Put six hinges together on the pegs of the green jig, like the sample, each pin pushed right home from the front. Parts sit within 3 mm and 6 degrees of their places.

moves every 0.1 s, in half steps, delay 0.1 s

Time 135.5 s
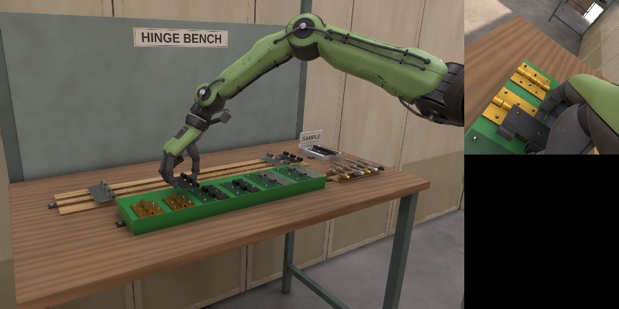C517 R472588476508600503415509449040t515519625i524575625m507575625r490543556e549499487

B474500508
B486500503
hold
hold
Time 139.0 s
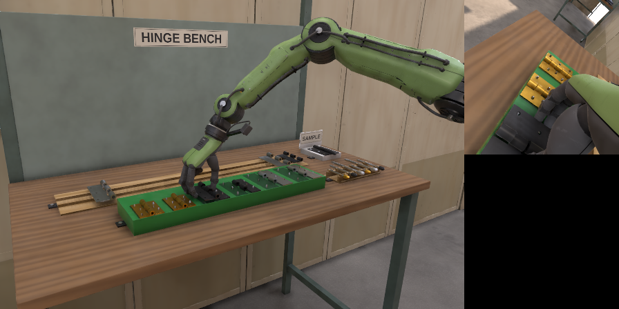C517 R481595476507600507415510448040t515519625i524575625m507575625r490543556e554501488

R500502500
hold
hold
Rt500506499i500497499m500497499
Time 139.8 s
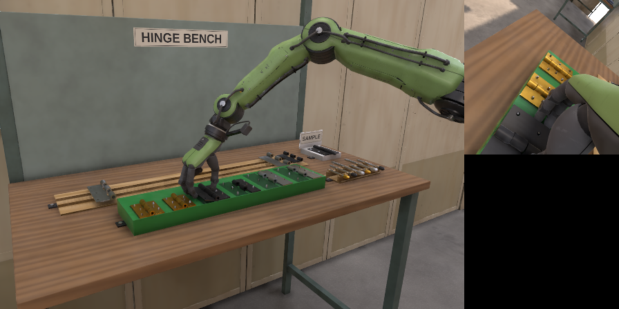C517 R481595476508599507415510448044t515517625i524576625m507577625r490543556e553501487

Rt500495500i500506500m500504500r500499502
Rt500497500i500506500m500502500r500499505
Ri500506500r500499505
Ri500505500r500499506
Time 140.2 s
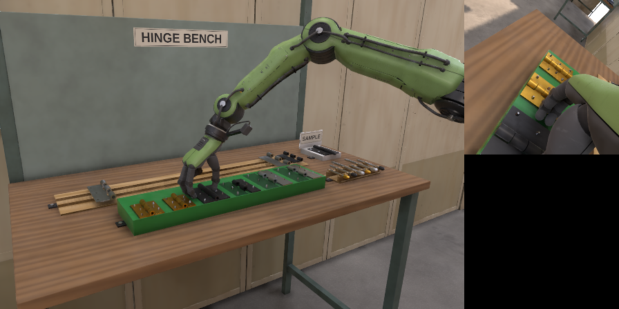C517 R481595476508599507415510448050t515515625i524580625m507580625r490542560e553501487

Rr500499505
Rt500498500i500504501r500499504
Ri500504501
Rt500497500
hold
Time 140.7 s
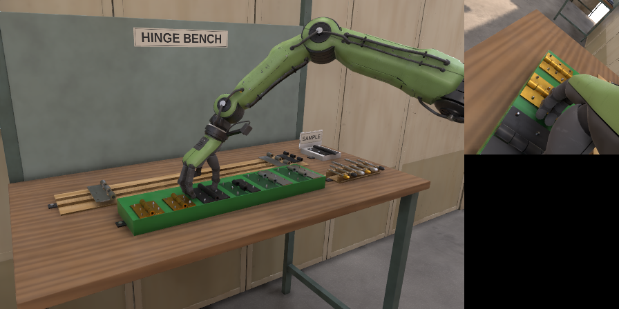C517 R481595476507599507415510448052t515514625i524582626m507580625r490540566e554501487

hold
R498496500498500500500t500498499
R498486500496500499500
R499478506494500497500i500499500
R502476516493498495500t500496500i500501499m500505500
R503480537t500496501i500501500
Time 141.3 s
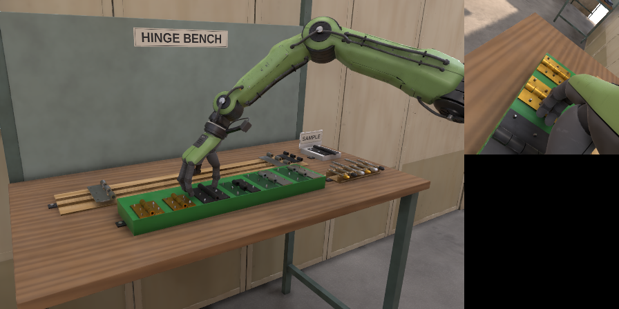C517 R481592476509600504415509448055t515512624i524584626m507580625r490540566e555500489

R501484555498496498500
R503488565500494498500
R511490570501494496500
R515492569499494496500
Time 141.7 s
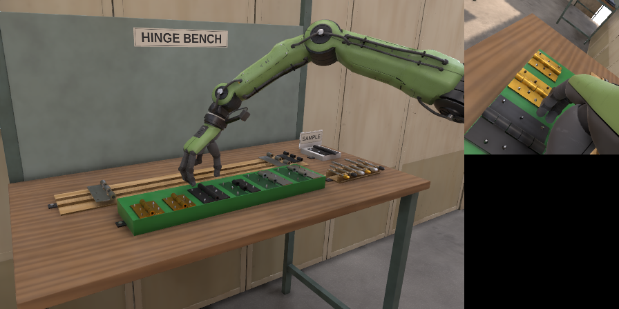C517 R481589488511599503417510444062t515508625i524586626m507585625r490540566e557503494

R517494567500494498500
R520498563500496498500
R520500559500496498500
R521502553500496498500
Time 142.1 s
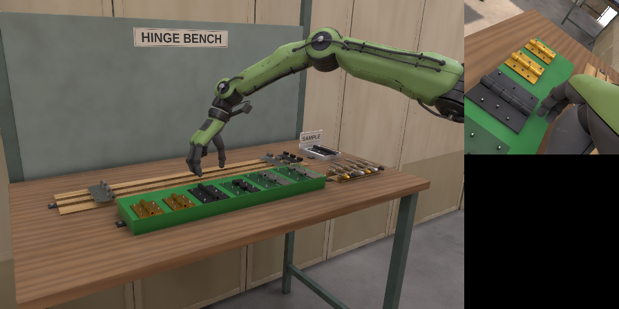C517 R485588502512599502420511442062t515508625i524586626m507585625r490540566e560508499

R522504547500496498500
R514502528
hold
R500500500
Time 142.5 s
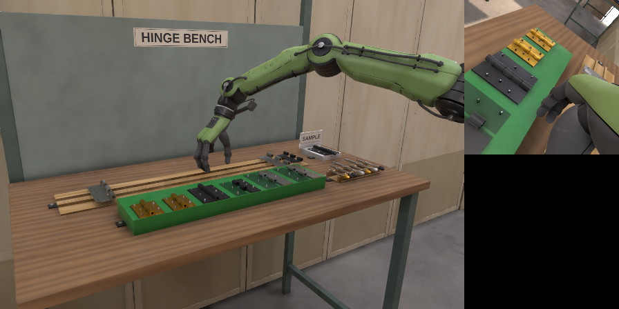C517 R489589510513599502421512440062t515508625i524585626m507585625r490540566e561510502

hold
hold
B505500499
B514500498
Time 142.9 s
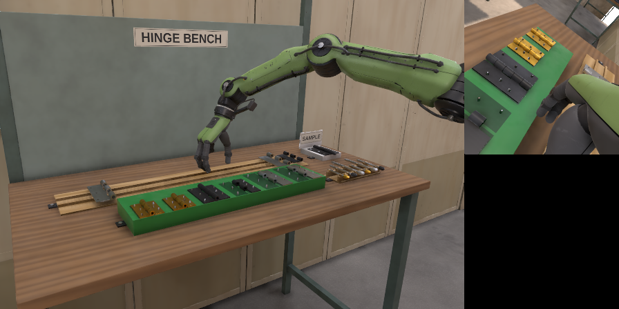C517 R489589510513599503421512440062t515508625i524585626m507585625r490540566e561510501

R496500497 B525500496
B534500495
B543500493
B551500492
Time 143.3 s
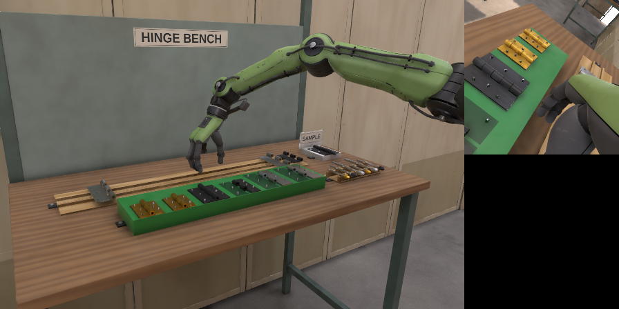C517 R479588507513599502420512441062t515508625i524585626m507585625r490540566e550510498

B558499491
B564499490
B568499491
B571499491
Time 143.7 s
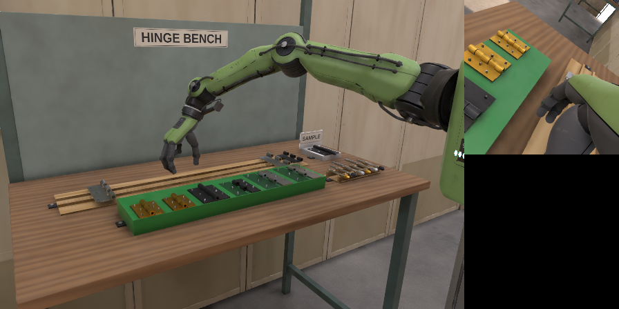C517 R459588504513599502419512443062t515508625i524585626m507585625r490540566e528510492

B572499490
B572499491
B570500491
B566500491
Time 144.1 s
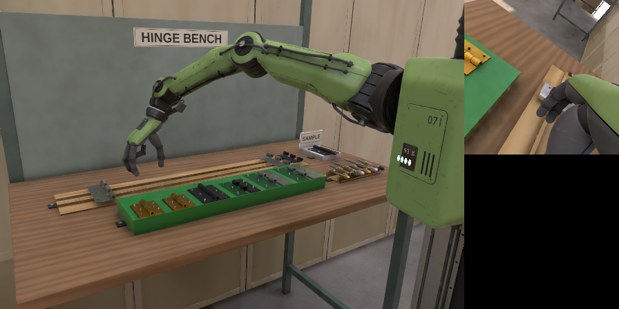C517 R433589499513599502417512445062t515508625i524585626m507585625r490540566e502510485

B561499491
B555499491
B547500494
B538500496
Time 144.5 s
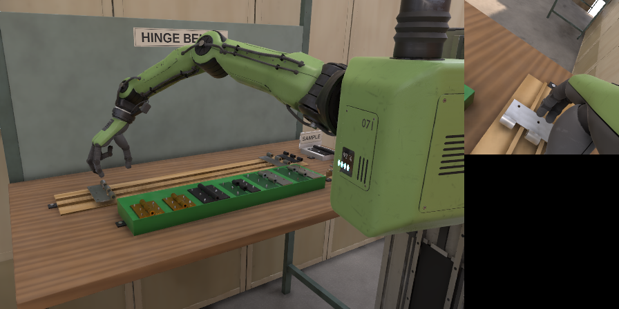C517 R412589496514599501416512447062t515508625i524585626m507585625r490540566e482510481

B530500496
B520500496
B509500499
hold
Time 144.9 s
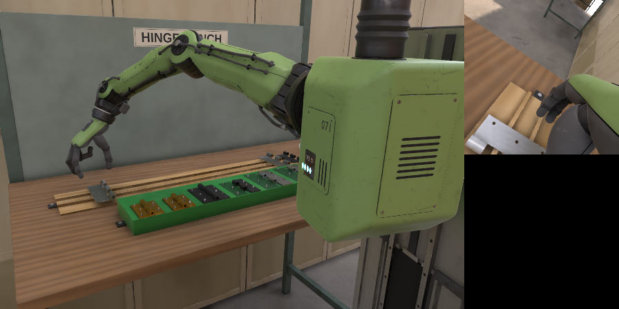C517 R403589494514599501415512448062t515508625i524585626m507585625r490540566e474510479

hold
R510514497 B500500500
R515532494500498498500
R517540494
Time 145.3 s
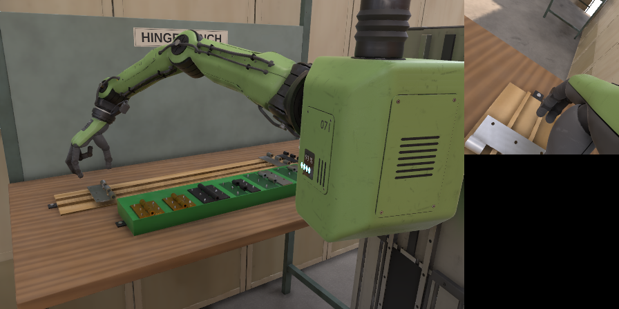C517 R404590494513599501416512448062t515508625i524585626m507585625r490540566e475511480

R515538496502498500500
R513534494504498503500
R509532493506498503500
R503528494506500503500
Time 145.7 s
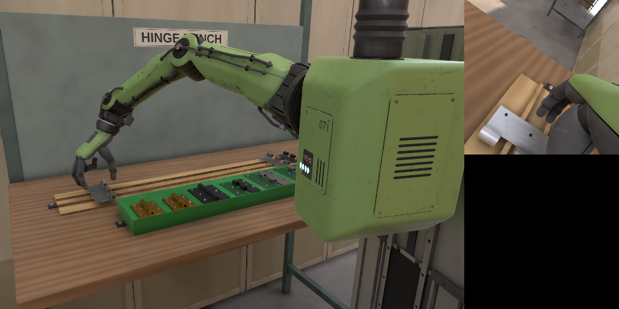C517 R407598493513599503416513447062t515508625i524586626m507585625r490540566e476512481

R501526496506500503500
R500522498506500503500
R502516500506500503500
R500508500
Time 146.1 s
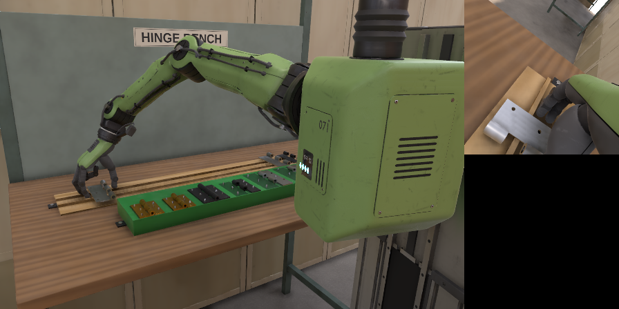C517 R407603493511599507416514447062t515508625i524585626m507585625r490540566e476513481

hold
hold
Rt500504500i500497500m499496501
Rt500511500i500489500m499490501
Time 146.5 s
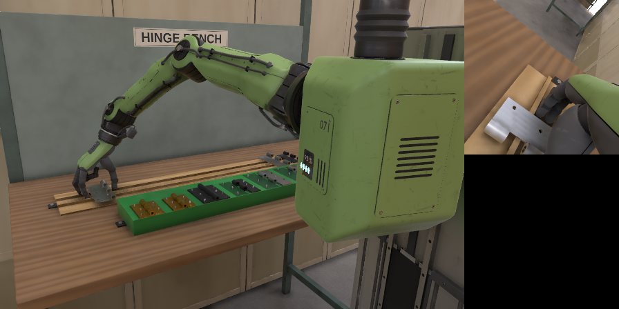C517 R407603492510599508416513447061t515509625i524585626m507584625r490540566e476513481

Rt500504500i500498500m500498500
Rt501508499i499496499m500498498r500500498
Rt501512498i499497499m500496498r500500497
Ri499495500r500500497
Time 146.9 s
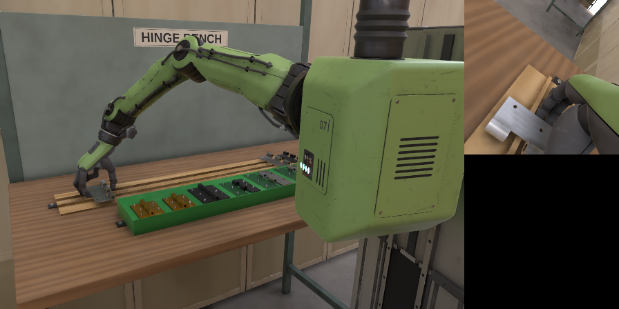C517 R407604493510599508416513447051t515515624i524581625m506580625r490540564e476513481

Rt500514498i500491499m500492499r500500497
Rm500491499r500500497
Rr500500497
Ri499492500r500501497
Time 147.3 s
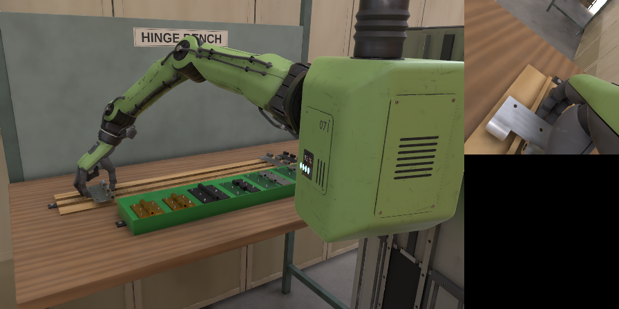C517 R407604492511599508416513448049t515515624i524580625m506579625r490540560e476513481

hold
hold
R502494502498500498500r500501498
R500482502494500497500
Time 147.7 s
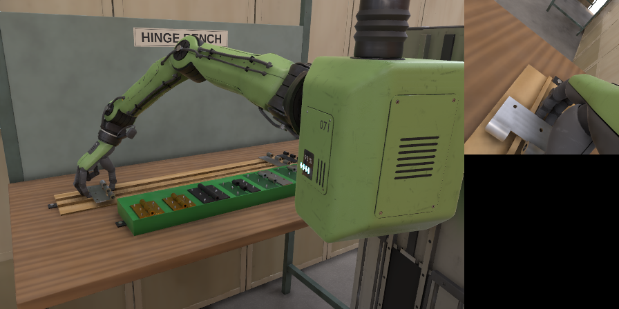C517 R407603493511599508416513447049t515515624i524579626m506579625r490542558e476513481

R496470499492500497500
R489462492492502497500m500493499r500501499
R480456483
R471454476498500500500
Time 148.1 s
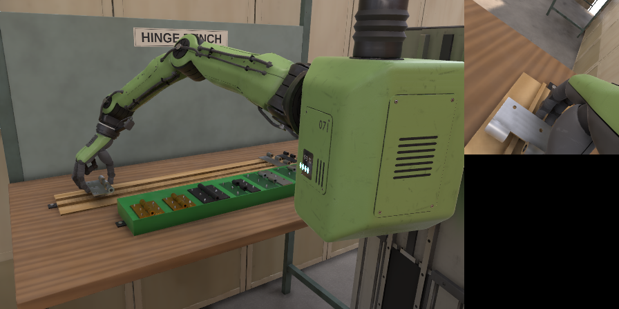C517 R405597491513599503416513447049t515515624i524579626m506579625r490543556e475511480

R466452467498500502500
R463454461499502504500
R464466451499502504500
R467482443501504504500
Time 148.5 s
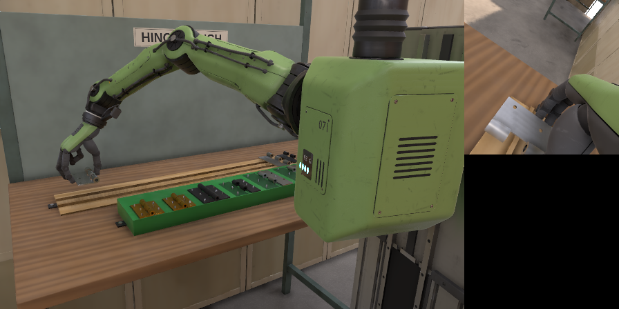C517 R398588483511599502415511448049t514515624i524579626m506579625r490543556e472506475

R471498442503506506500
R479506447503506506500
R490504466
hold
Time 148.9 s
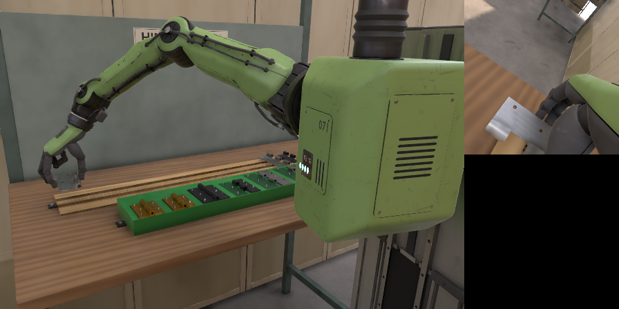C517 R393589473508600503413509451049t514515624i524579626m506579625r490543556e469503472

hold
hold
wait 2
R500498498
hold
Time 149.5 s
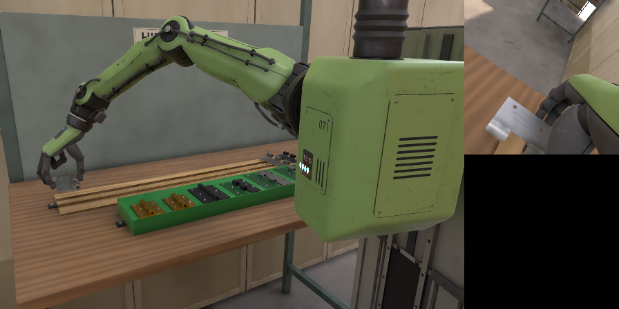C517 R393589473508600503413508451049t514515624i524579626m506579625r490543556e469503472

hold
B498500500
B493500500
B485500501
Rt502514498i500493499m499492498 B477500501
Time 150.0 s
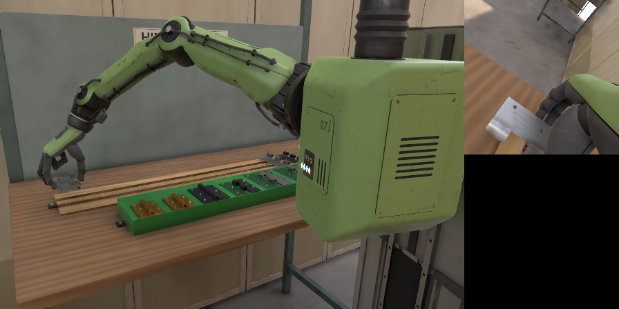C517 R395589473508600503413509451049t514515624i524579626m506579625r490543556e472502472

B468500502
B460500502
B453500503
B448500503
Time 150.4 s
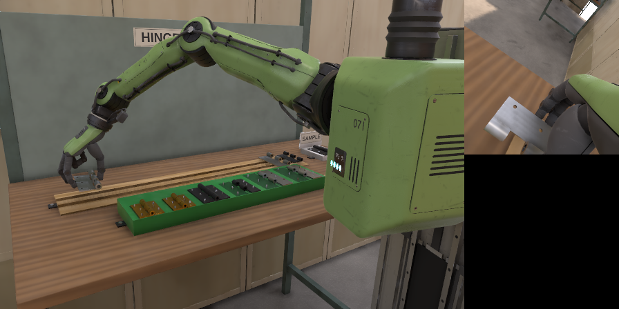C517 R410589477508600503414509450049t515515624i524579625m506579625r490543556e487502476

B442500504
B437500504
B433500505
B429500505
